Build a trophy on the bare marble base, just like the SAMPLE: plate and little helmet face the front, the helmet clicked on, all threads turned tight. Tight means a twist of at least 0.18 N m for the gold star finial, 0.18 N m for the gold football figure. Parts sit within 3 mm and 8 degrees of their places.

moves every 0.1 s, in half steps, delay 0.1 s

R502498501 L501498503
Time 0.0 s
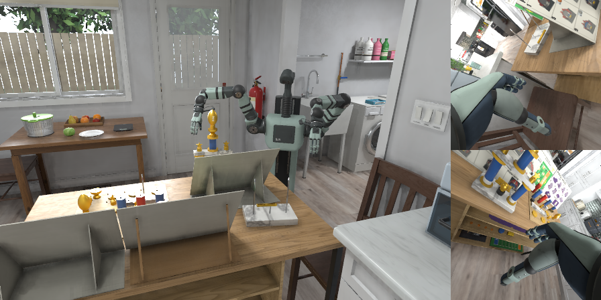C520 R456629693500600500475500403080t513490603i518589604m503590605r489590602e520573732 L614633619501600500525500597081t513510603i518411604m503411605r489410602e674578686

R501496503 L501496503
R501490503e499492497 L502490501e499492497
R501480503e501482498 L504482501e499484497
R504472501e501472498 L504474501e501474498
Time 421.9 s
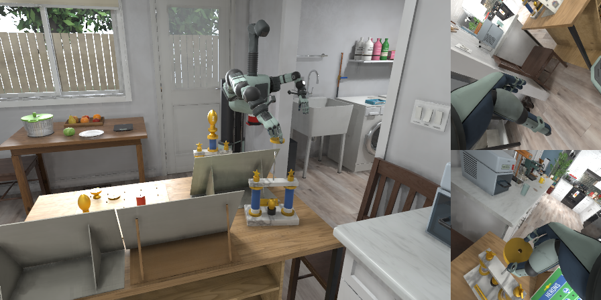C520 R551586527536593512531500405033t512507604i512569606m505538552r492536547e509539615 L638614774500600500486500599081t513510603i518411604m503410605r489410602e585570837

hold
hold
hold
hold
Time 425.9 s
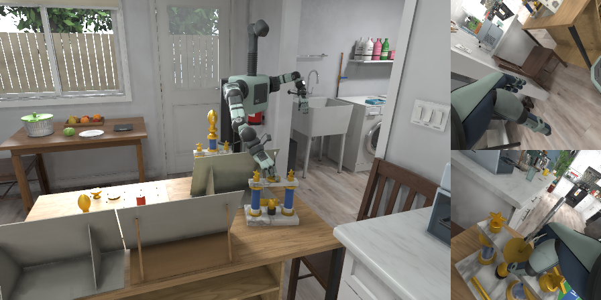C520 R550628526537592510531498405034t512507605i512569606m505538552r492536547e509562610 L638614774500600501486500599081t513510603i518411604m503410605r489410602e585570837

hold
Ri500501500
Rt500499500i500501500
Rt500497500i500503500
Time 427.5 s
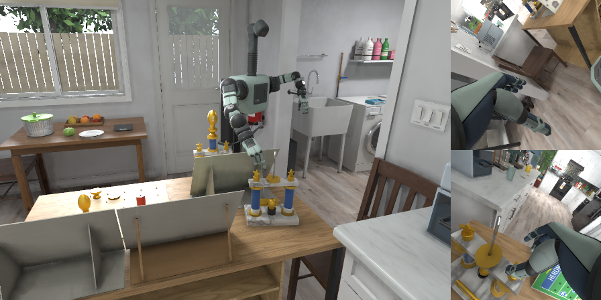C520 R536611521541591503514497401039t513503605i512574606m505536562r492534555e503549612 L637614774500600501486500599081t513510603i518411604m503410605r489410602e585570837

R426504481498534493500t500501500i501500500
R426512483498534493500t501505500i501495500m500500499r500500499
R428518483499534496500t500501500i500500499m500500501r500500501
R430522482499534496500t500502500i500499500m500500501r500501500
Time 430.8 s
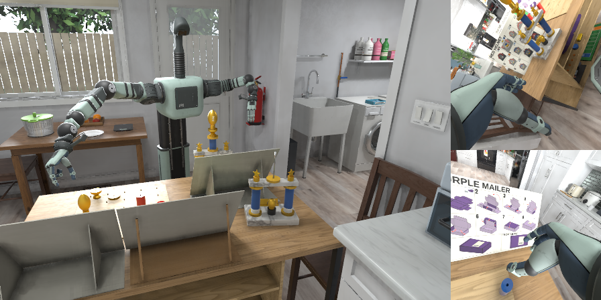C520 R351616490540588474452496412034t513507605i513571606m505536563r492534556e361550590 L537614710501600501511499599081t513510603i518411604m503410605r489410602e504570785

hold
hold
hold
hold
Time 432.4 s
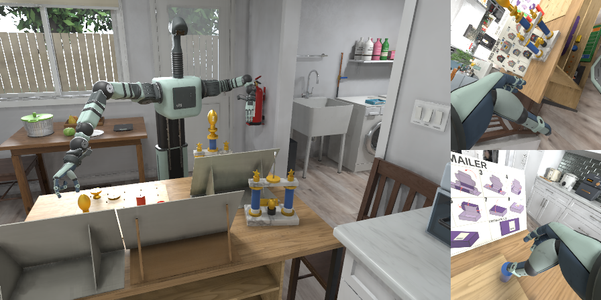C520 R350635497535585461429498430034t513507605i513571606m505536563r492534556e357551590 L535614710501600500511500599081t513510603i518411604m503410605r489410602e501570784

R504576520497532495500
R502576520497530495500
R503572518497528497500
R503544511497518497500
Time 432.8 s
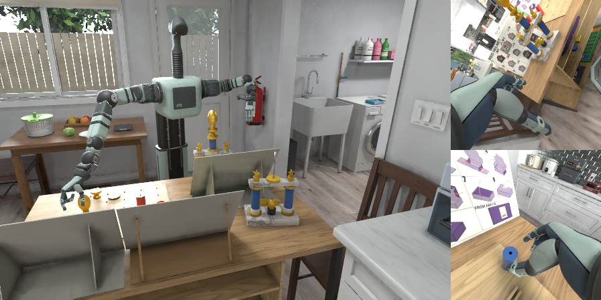C520 R350651501529583453415500448034t513507605i513571606m505536563r492534556e362561586 L535614710501600500511500599081t513510603i518411604m503410605r489410602e501570784

R501516504
R499500502500502500500
hold
hold
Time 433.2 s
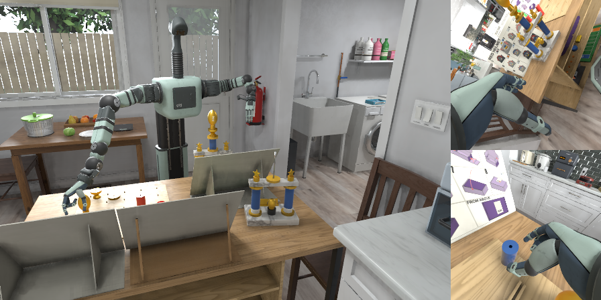C520 R351655502526583451412500453034t513507605i513571606m505536563r492534556e365566585 L535614710501600500511500599081t513510603i518411604m503410605r489410602e501570784

R499506483
R498514466
R499524464
R498526472t500501500
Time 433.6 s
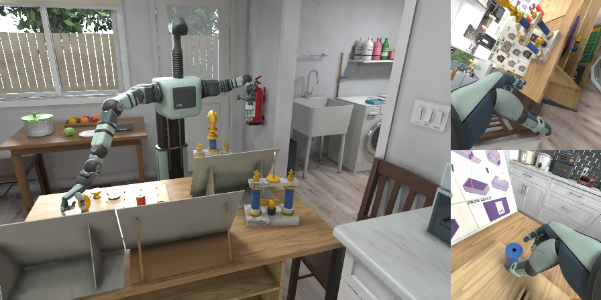C520 R351658497526583451412500453034t513507605i513571606m505536563r492534556e367570585 L535614710501600500511500599081t513510603i518411604m503410605r489410602e501570784

R498526487t500505500i500497500
R499524497
R499516502i500497500
Rt500504500i500496500
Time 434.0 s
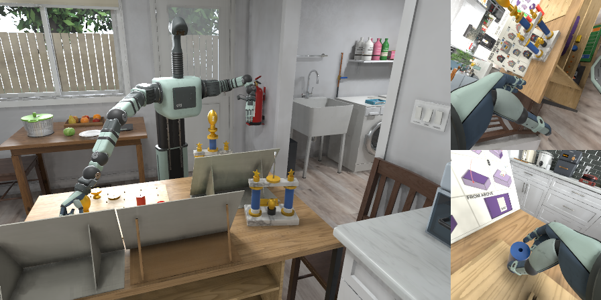C520 R350663494526583451412500453029t513511605i513569606m505536563r492534556e371582585 L535614710501600500511500599081t513510603i518411604m503410605r489410602e501570784

R499500502t500504500i500495500
hold
Rt500504500i500494500
Rt500504500i500494500
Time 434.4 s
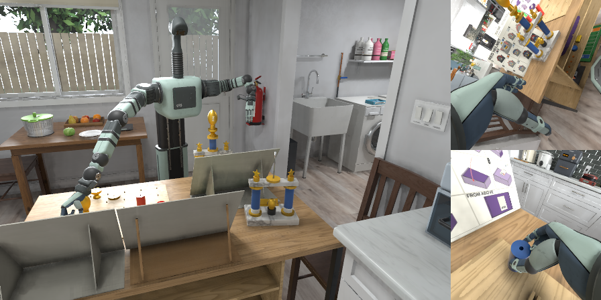C520 R350664494526583451412500453022t513515605i513564606m505536563r492534556e371583586 L535614710501600500511500599081t513510603i518411604m503410605r489410602e501570784

Rt500504500i500494500
Rt500502499i500496499
Rt500508499i501491498m500500498r500500498
Rt500513497i501486496m500500497
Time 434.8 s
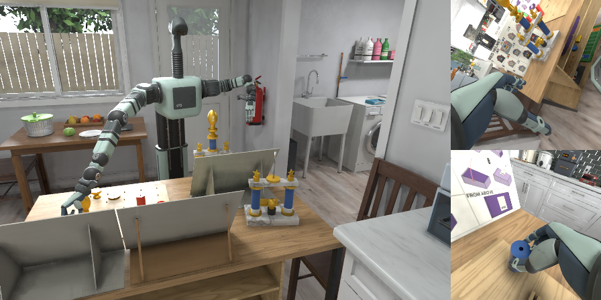C520 R350664494526583451412500453020t513516605i513561606m505536563r492534556e371583586 L535614710501600500511500599081t513510603i518411604m503410605r489410602e501570784

Rt501515497i502486497r500500497
Rt501516496i502485496m500500497
Rm500500497r500500498
Rt501515497r500500498
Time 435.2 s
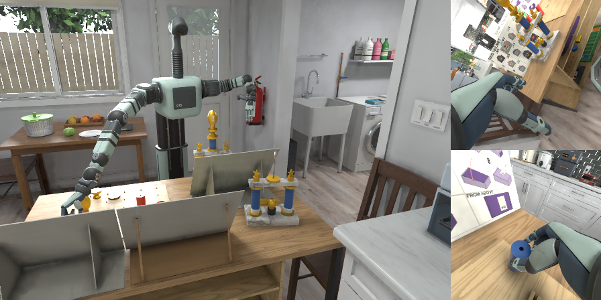C520 R350664494526583451412500453018t513517604i513560605m505536559r492534553e371583586 L535614710501600500511500599081t513510603i518411604m503410605r489410602e501570784

Rm500500497r500500498
R499494502
R499472502m500500497r500500498
R501444503500498500500
R510420501
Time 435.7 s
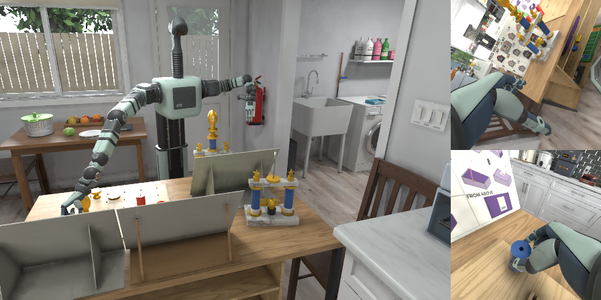C520 R350662494526583451412500453018t513517604i513560605m505537556r492534551e371581585 L535614709501600500511499599081t513510603i518411604m503410605r489410602e501570784

R516406503500496500500t502515497m500501498r500501498
R522396503
R524394503502496501500
R527394500502496501500
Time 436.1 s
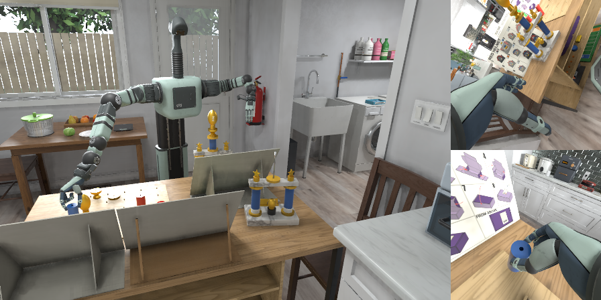C520 R353644494527583451413500451018t513517604i513560605m505537553r492534548e366561585 L535614710501600500511500599081t513510603i518411604m503410605r489410602e501570784

R527396500502496501500r500501499
R531396501499496502500
R535396503499494502500
R537398501502494501500
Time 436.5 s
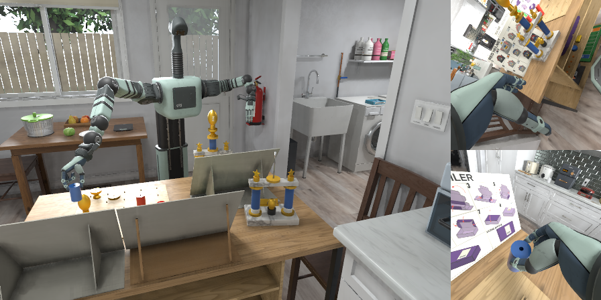C520 R359622494528583452414499449019t513517604i513560605m505538553r492535547e364544589 L535614709501600500511499599081t513510603i518411604m503410605r489410602e501570784

R539400502502496501500
R547408502500496500500
R552422502500496500500
R537454501
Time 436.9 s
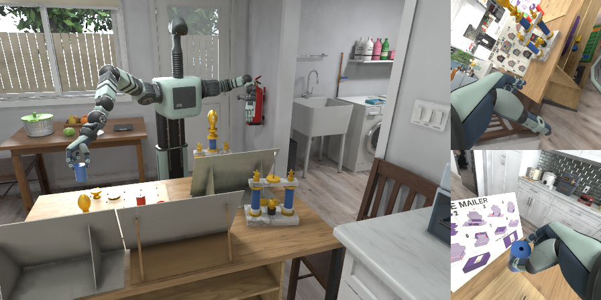C520 R368601495529584454416499445019t513517604i513560605m505538553r492536547e366532593 L535614710501600500511500599081t513510603i518411604m503410605r489410602e501570784

R514482502
hold
R496500501
hold
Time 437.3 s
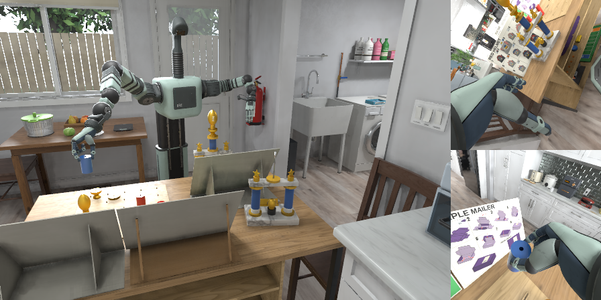C520 R373595495530584454417499445019t513517604i513560605m505538553r492536547e369529594 L536614710501600500511500599081t513510603i518411604m503410605r489410602e501570784

B502504502
B505512504
B509521507
B512530511
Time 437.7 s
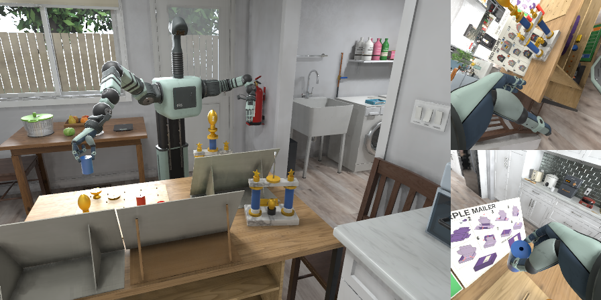C520 R374596495530584455417500444019t513517604i513560605m505538553r492536547e372529594 L536614710501600501511499599081t513510603i518411604m503410605r489410602e503570785

B515538514
B518545516
B521551518
B523556521
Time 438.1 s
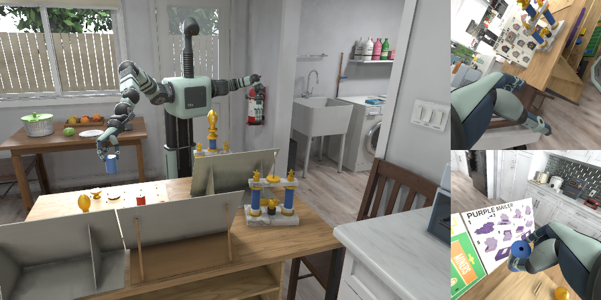C520 R399596497532584456419499441019t513517604i513560605m505538553r492536547e391529596 L553614718501600500507500600081t513510603i518411604m503410605r489410602e515570791

B524560522
B526564523
B527567524
B527568524
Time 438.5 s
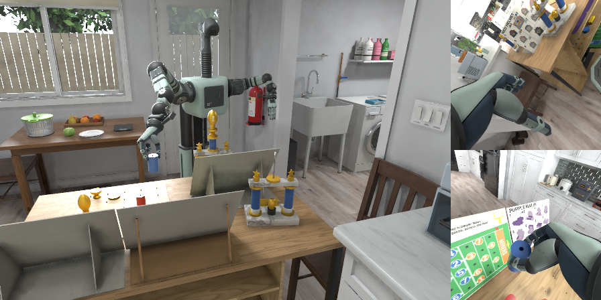C520 R438596501534584458423499436019t513517604i513560605m505538553r492536547e424529599 L577614732501600501501499600081t513510603i518411604m503410605r489410602e536570803

B526567524
B526565524
B525563523
B524559521
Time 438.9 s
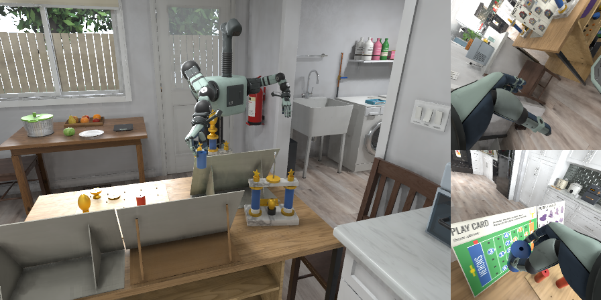C520 R482595510537584460428499431019t513517604i513560605m505538553r492536547e461529606 L605614750500600500494500600081t513510603i518411604m503410605r489410602e557570817

B521553519
B519547517
B516541515
B514533512
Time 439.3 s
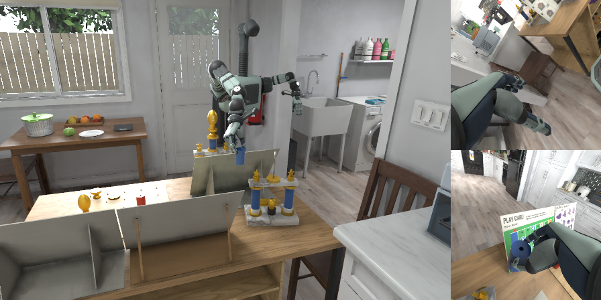C520 R517595519539584462432499427019t513517604i513560605m505538553r492536547e490529614 L626614766500600500488500599081t513510603i518411604m503410605r489410602e574570830

B511525509
B507517506
hold
hold
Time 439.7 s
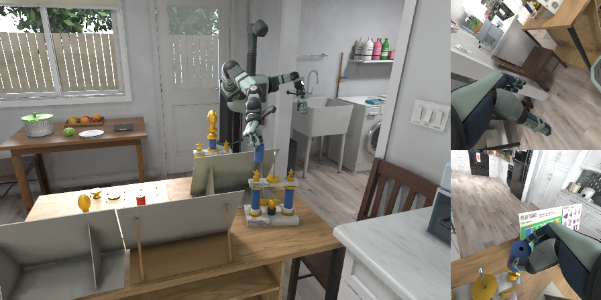C520 R535595524540584463434499425019t513517604i513560605m505538553r492536547e505529619 L636614774500600500485500599081t513510603i518411604m503410605r489410602e583570837

hold
hold
hold
hold
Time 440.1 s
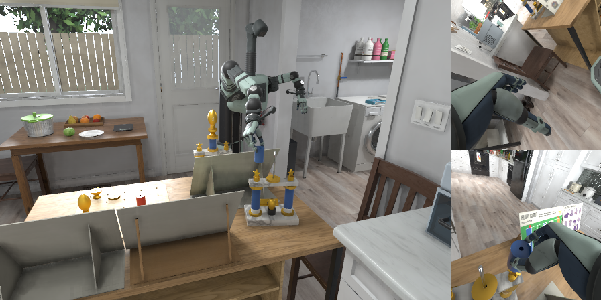C520 R533596524541584464434499425019t513517604i513560605m505538553r492536547e505529619 L635614774501600501485500599081t513510603i518411604m503410605r489410602e583570837

hold
hold
hold
hold
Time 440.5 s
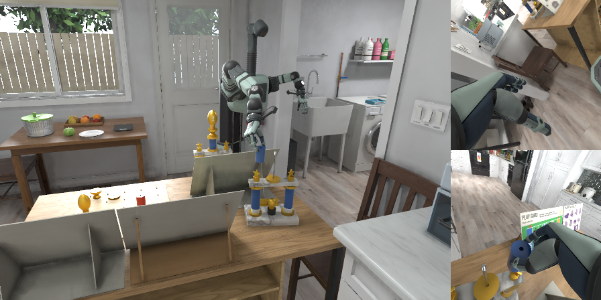C520 R535596524540584464434499425019t513517604i513560605m505538553r492536547e505529619 L636614774500600500485500599081t513510603i518411604m503410605r489410602e583570837

hold
R522468503
R547438504
R563424507
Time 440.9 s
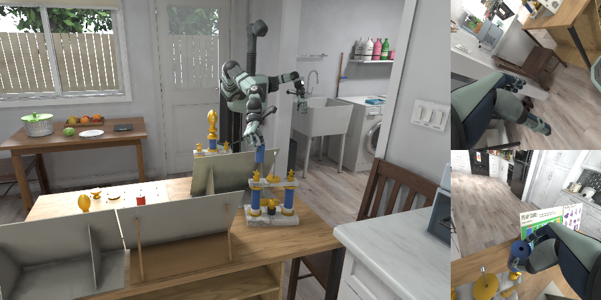C520 R535594524541584464434499425019t513517604i513560605m505538553r492536547e506528619 L635614774501600501485499599081t513510603i518411604m503410605r489410602e583570837

R564438510500502500500
R556468507
R543498503
R521510500
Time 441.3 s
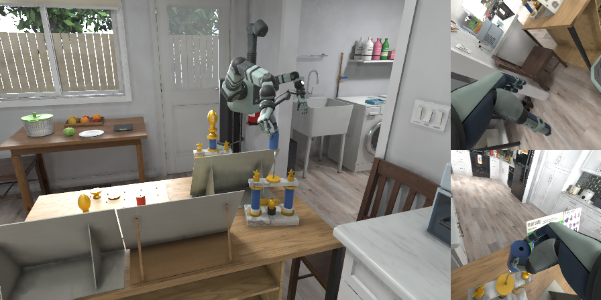C520 R549582526540584463433499425019t513517604i513560605m505538553r492536547e516525622 L636614774500600500485500599081t513510603i518411604m503410605r489410602e583570837

hold
hold
hold
hold
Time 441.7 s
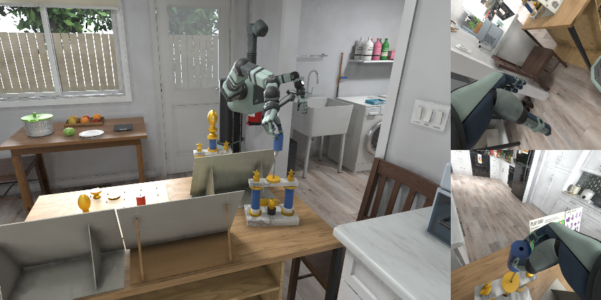C520 R552583525540584463433500425019t513517604i513560605m505538553r492536547e519526622 L636614774500600501485500599081t513510603i518411604m503410605r489410602e583570837

hold
R492504506
R485508508501500498500
R487510508
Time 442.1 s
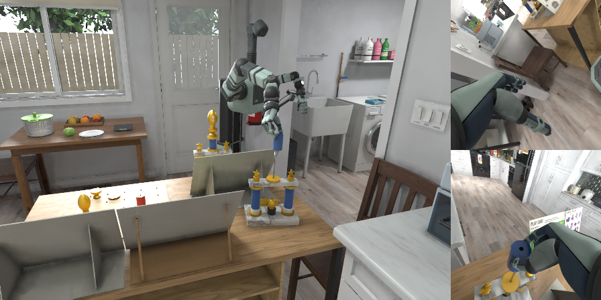C520 R551584526540584463433499425019t513517604i513560605m505538553r492536547e518526622 L636614774500600501485500599081t513510603i518411604m503410605r489410602e583570837

R492512504
R497514501
R499516502
R499512502
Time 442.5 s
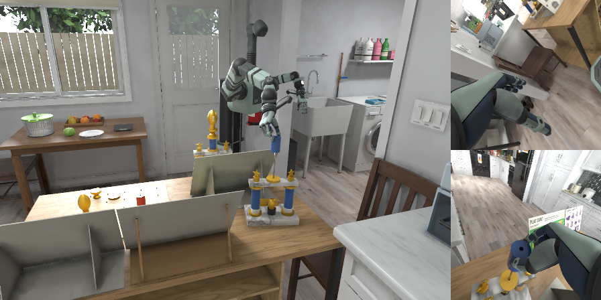C520 R550586526541584464433500425019t513517604i513560605m505538553r492536547e516526621 L636614774500600500485500599081t513510603i518411604m503410605r489410602e583570837

hold
hold
hold
hold
R499530502
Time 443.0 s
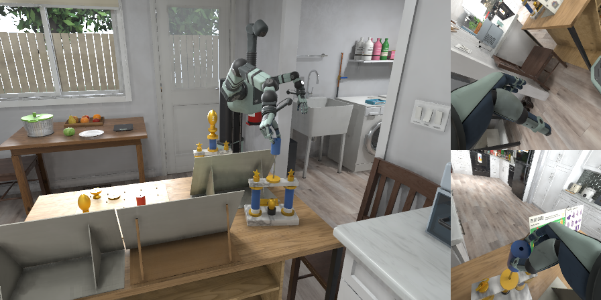C520 R550588526541584464433500425019t513517604i513560605m505538553r492536547e516527621 L636614774500600501485500599081t513510603i518411604m503410605r489410602e583570837

R499564502
R499582502
R500580500
R499580502
